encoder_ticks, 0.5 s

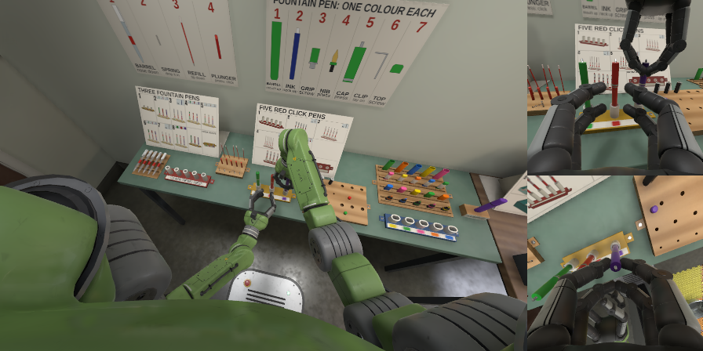R joints -26 4 51 46 136 125 -86, 507 13 125, 0 0 -100, -37 -93 0, 8, tips 19 -11 146, 18 13 146, -18 5 143, -18 -5 143. L joints -34 -22 -5 89 35 42 40, 449 82 91, 99 -15 -2, -15 -99 0, 25, tips 18 20 147, 18 -21 146, -18 -20 146, -18 21 147. Torso joints 805. Base. Camera 98 16 838, 51 11 -85, 22 -98 0
1749,2088,2625,2576,3595,3474,1073,8,19,-11,146,18,13,146,-18,5,143,-18,-5,143,1666,1794,1991,3064,2447,2525,2500,25,18,20,147,18,-21,146,-18,-20,146,-18,21,147,805,0,0,2048

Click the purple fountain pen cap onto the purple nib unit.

1750,2087,2628,2575,3594,3475,1065,19,19,-17,146,18,20,146,-18,13,144,-18,-13,144,1664,1781,1998,3084,2463,2517,2485,25,18,20,147,18,-21,146,-18,-20,147,-18,20,147,804,0,0,2048
